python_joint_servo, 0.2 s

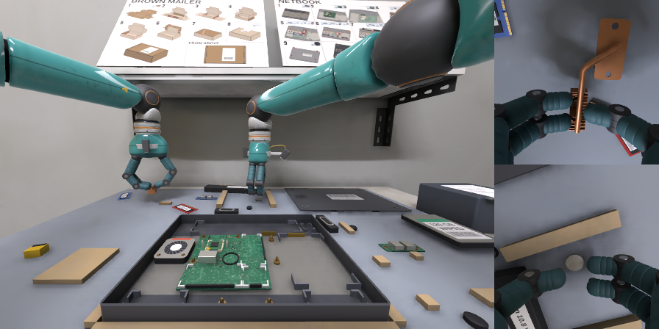R joints 115 25 -86 43 99 -83 -124, 648 -34 830, 0 0 -100, -97 26 0, 18, tips 0 -18 129, 12 17 130, -12 16 130. L joints 106 59 -78 68 -85 86 -37, 630 259 850, 0 0 -100, 34 -94 0, 10, tips 0 15 130, 12 -12 131, -12 -12 131. Torso joints 392. Base. Head 0 8. Camera 189 0 978, 99 0 -14, 0 -100 0
right.servo_j([2.009, 0.443, -1.497, 0.746, 1.734, -1.449, -2.156])
right.gripper.move(0.018)
right.move_thumb(0.000, -0.018, 0.129)
right.move_index(0.012, 0.017, 0.130)
right.move_middle(-0.012, 0.016, 0.130)
left.servo_j([1.851, 1.026, -1.353, 1.191, -1.487, 1.495, -0.652])
left.gripper.move(0.010)
left.move_thumb(0.000, 0.015, 0.130)
left.move_index(0.012, -0.012, 0.131)
left.move_middle(-0.012, -0.012, 0.131)
torso.move(0.392)
base.move(0.000, 0.000, 0.000)
head.move(-0.002, 0.138)

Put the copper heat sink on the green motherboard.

right.servo_j([2.009, 0.443, -1.497, 0.747, 1.733, -1.448, -2.156])
right.move_middle(-0.012, 0.017, 0.130)
left.servo_j([1.840, 1.067, -1.340, 1.385, -1.500, 1.490, -0.831])
left.gripper.move(0.000)
left.move_thumb(0.000, 0.011, 0.128)
left.move_index(0.012, -0.009, 0.129)
left.move_middle(-0.012, -0.009, 0.129)
